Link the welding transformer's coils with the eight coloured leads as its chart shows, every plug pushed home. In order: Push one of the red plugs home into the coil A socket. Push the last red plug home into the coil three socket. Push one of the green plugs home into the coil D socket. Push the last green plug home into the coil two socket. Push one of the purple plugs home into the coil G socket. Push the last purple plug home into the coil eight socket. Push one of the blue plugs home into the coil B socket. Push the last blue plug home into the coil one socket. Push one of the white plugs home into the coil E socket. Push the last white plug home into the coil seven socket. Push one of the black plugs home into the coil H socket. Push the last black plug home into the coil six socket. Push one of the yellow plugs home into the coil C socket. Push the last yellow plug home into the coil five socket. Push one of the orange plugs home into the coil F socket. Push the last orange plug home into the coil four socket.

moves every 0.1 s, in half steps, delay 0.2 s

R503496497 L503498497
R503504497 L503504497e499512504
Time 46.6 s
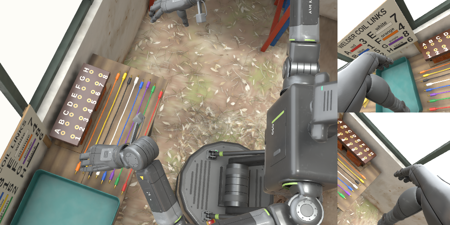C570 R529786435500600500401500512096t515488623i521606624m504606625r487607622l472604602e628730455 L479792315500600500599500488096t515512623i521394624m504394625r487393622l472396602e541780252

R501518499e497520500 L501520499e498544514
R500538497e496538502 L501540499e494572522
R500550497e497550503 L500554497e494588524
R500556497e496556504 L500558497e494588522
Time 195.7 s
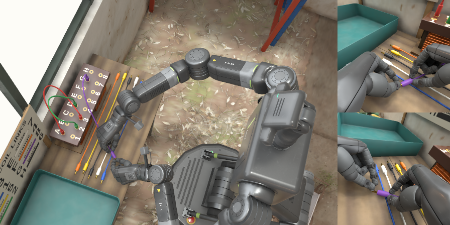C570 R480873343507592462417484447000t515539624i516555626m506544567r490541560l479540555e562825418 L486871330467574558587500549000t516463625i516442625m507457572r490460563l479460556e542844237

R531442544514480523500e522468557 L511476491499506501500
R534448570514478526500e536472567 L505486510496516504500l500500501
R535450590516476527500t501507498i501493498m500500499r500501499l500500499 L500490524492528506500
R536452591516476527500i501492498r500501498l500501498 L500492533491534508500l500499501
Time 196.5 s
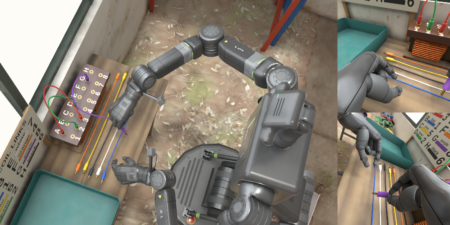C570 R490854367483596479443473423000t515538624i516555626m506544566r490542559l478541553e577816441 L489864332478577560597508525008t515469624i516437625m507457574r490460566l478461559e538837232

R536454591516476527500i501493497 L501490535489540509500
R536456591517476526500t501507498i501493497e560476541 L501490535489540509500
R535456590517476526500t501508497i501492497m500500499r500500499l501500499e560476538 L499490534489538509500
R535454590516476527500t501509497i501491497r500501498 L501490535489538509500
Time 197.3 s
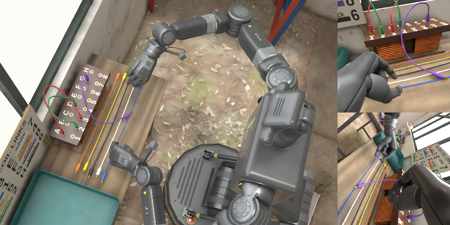C570 R502837403452587489481477404000t515542624i517552625m506545565r490542558l478541552e600809456 L489862346500585553593519469008t515469624i516437625m507457574r490460566l478461559e526826236

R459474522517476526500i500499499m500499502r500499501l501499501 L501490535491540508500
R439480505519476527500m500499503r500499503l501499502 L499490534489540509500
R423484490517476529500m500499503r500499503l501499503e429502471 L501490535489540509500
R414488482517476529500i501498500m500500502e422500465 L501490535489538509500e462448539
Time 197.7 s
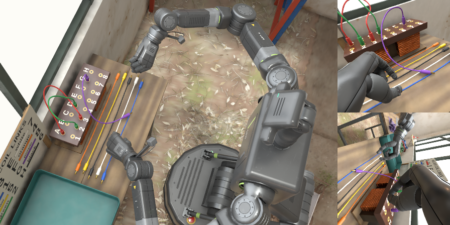C570 R497831411438578489501487401000t515541623i517553625m506545565r490542557l479541552e595809454 L490860353508589545581521445008t515469624i516437625m507457574r490460566l478461559e520819241

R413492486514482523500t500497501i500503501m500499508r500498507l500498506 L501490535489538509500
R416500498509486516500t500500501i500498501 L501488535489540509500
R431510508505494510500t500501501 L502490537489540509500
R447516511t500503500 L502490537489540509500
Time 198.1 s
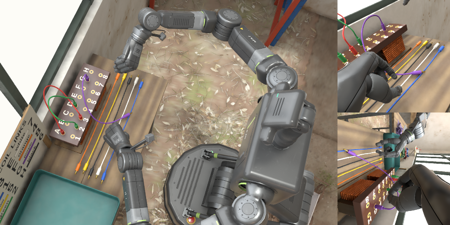C570 R479829409428568486517498401000t515540624i517554625m506543571r490540563l479539557e580809446 L489859360513593535562520424008t515469624i516437625m507457574r490460566l478461559e513809249

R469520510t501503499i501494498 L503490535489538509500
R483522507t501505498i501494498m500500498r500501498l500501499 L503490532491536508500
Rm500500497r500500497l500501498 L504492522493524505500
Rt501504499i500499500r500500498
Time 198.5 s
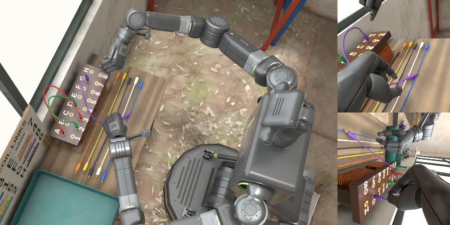C570 R469833411426566486519500402000t515539625i517550625m506543574r490540566l479539559e573810441 L489858367516596524538517409008t515469624i516437625m507457574r490460566l478461559e509804259

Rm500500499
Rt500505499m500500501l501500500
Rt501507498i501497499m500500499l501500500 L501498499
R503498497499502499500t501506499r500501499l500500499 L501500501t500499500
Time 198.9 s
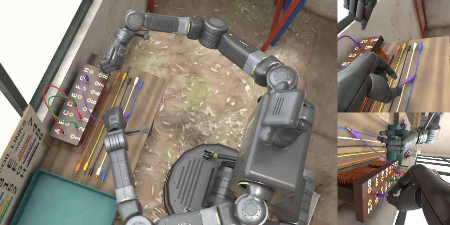C570 R469834411426566486518500402000t515539625i517551625m506543571r490540563l478540557e573810440 L490857369517596521531515406008t515469624i516437625m507457574r490460566l478461559e508804261

R507500495493508496500t501501499i500501500m500501500r500501500l500499500 L499508504498494496500t500495499i500505499m500500499r500500499
R512502492486514495500t501495500i499508501m500500503r500500502l500500501 L495516509497486492500t499500500i499500500m499500500r500500501
R516504491478522491500t500492500i498513501m500500504l500499502 L489526512494478486500t500496499i500504499r499500500
R521506489474526490500i498514501l500500502 L487530518492474485500t500501500i500499500m500500501r500500501
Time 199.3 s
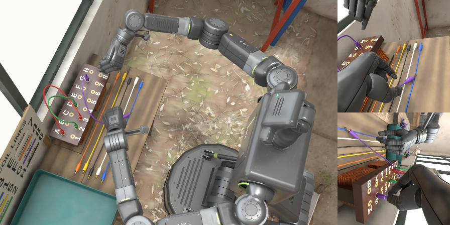C570 R470834411426566486515496401000t515539625i517551625m506544571r490541563l479539557e575812441 L489858370518596521534514407004t515467624i516440625m507457573r490460565l478461559e508805263

R522506487472528489500t500496500r500500502 L487532518492474485500
R522506487472530489500i500502499 L488528516494476486500i500498501
R520504486472530489500i500499499 L491524510495480488500
R520506486471530490500 L493516507495486490500
